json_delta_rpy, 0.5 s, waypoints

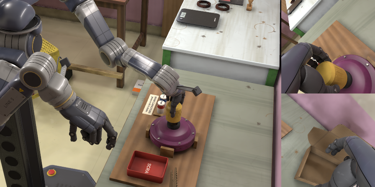R 360 -439 393, 0 0 -100, 100 3 0, 77, tips 15 0 124, 24 90 126, 6 94 125, -10 40 66, -21 39 60. L 541 13 170, 0 0 -100, -20 -98 0, 51, tips 16 -14 124, 21 -78 125, 4 -81 126, -13 -74 122, -27 -75 109. Base. Camera 599 -1160 1123, -13 78 -61, 98 19 4

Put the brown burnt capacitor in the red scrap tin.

{"right": {"position": {"x": 42.3, "y": 106.0, "z": -39.8}, "rotation": {"roll": -0.4, "pitch": -0.1, "yaw": 5.5}, "grip": 0.52, "thumb": {"thumb_x": 0.0, "thumb_y": 18.3, "thumb_z": 0.0}, "index": {"index_x": 0.0, "index_y": -11.5, "index_z": 0.0}, "middle": {"middle_x": 0.0, "middle_y": -14.1, "middle_z": 0.1}, "ring": {"ring_x": 0.0, "ring_y": 1.0, "ring_z": -1.0}, "little": {"little_x": 0.0, "little_y": 1.0, "little_z": -1.0}}, "left": {"position": {"x": -4.2, "y": 24.2, "z": 62.1}, "rotation": {"roll": -0.2, "pitch": 0.1, "yaw": -29.2}, "grip": 0.36, "thumb": {"thumb_x": -1.3, "thumb_y": -10.5, "thumb_z": -0.8}, "index": {"index_x": -0.2, "index_y": 5.1, "index_z": 0.2}, "middle": {"middle_x": 0.8, "middle_y": 4.3, "middle_z": -1.0}, "ring": {"ring_x": 0.5, "ring_y": 1.7, "ring_z": -0.2}, "little": {"little_x": 0.1, "little_y": 0.2, "little_z": 0.0}}, "base": {"forward": 0.1, "left": 0.0, "turn_left": 0.0}}
